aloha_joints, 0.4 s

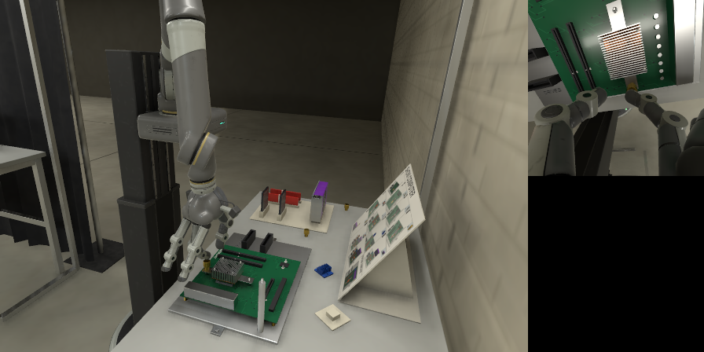R joints 56 43 3 124 10 20 35, 327 -300 98, 5 13 -99, -31 -94 -14, 26, tips 0 -26 176, 30 125 157, 0 23 178, -30 124 157. Torso joints 956. Base. Camera 674 -950 566, -29 89 -34, 95 32 3
[0.973, 0.755, 0.055, 2.162, 0.168, 0.355, 0.615, 0.17, 0.000, -0.026, 0.176, 0.030, 0.125, 0.157, 0.000, 0.023, 0.178, -0.030, 0.124, 0.157, 0.956, 0.000, 0.000, 0.000]

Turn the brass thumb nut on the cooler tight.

[0.988, 0.765, 0.098, 2.139, -0.253, 0.438, 0.112, 0.16, 0.000, -0.026, 0.176, 0.030, 0.124, 0.158, 0.000, 0.024, 0.178, -0.030, 0.124, 0.158, 0.956, 0.000, 0.000, 0.000]
